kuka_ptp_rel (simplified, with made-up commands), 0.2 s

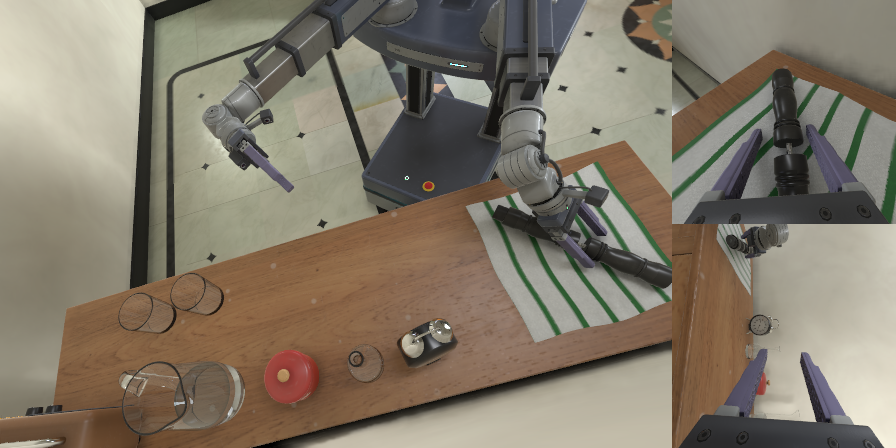R joints 11 104 104 90 -85 10, 713 -60 180, 28 96 0, 17 -4 98, 48. L joints 19 36 47 -47 -75 -103, 510 507 23, 1 75 -66, 100 -2 0, 64. Torso joints 492. Camera 909 320 723, -27 -37 -89, -52 83 -20

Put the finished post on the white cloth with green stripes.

; hold
